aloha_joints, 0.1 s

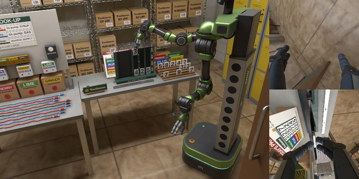R joints -23 72 45 -19 -77 -116, 819 102 1074, 19 39 -90, -83 55 6, 7, tips 0 -11 146, 12 13 147, -12 13 146. L joints 90 -17 121 0 -107 -1, 86 562 693, 1 59 -81, -2 -81 -59, 126, tips 0 75 145, 12 -74 147, -12 -74 147. Torso joints 501. Base. Camera -478 1674 1760, 56 -66 -49, -78 -62 -6
[1.565, -0.301, 2.106, 0.004, -1.873, -0.014, 1.00, 0.000, 0.075, 0.145, 0.012, -0.074, 0.147, -0.012, -0.074, 0.147, -0.406, 1.251, 0.784, -0.333, -1.352, -2.018, 0.06, 0.000, -0.011, 0.146, 0.012, 0.013, 0.147, -0.012, 0.013, 0.146, 0.501, 0.000, 0.000, 0.000]

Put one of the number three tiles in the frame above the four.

[1.564, -0.301, 2.106, 0.004, -1.872, -0.014, 1.00, 0.000, 0.075, 0.145, 0.012, -0.074, 0.147, -0.012, -0.074, 0.147, -0.406, 1.272, 0.774, -0.332, -1.362, -2.022, 0.15, 0.000, -0.018, 0.146, 0.012, 0.017, 0.147, -0.012, 0.017, 0.147, 0.501, 0.000, 0.000, 0.000]
